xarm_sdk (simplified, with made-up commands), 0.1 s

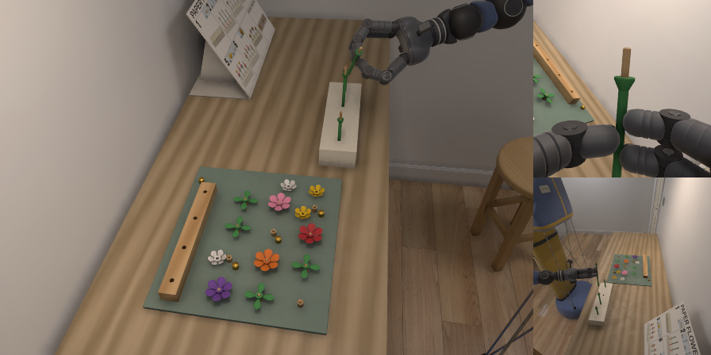R 630 -339 251, 78 61 -15, 56 -57 60, 1, tips 0 -14 158, 15 10 160, -15 9 160. Base. Camera 427 575 817, 31 -63 -71, -92 -38 -6
arm.set_servo_cartesian([630.3, -339.2, 251.2, 103.9, -51.7, 117.2])
arm.set_gripper_position(4)
arm.move_thumb(0.0, -13.7, 158.3)
arm.move_index(15.2, 10.0, 159.5)
arm.move_middle(-15.2, 9.2, 160.0)
base.move(0.0, 0.0, 0.0)

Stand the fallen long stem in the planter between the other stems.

arm.set_servo_cartesian([629.3, -340.1, 246.5, 103.1, -60.2, 111.9])
arm.set_gripper_position(0)
arm.move_thumb(0.0, -11.4, 156.8)
arm.move_index(15.2, 8.8, 159.0)
arm.move_middle(-15.2, 5.3, 158.0)
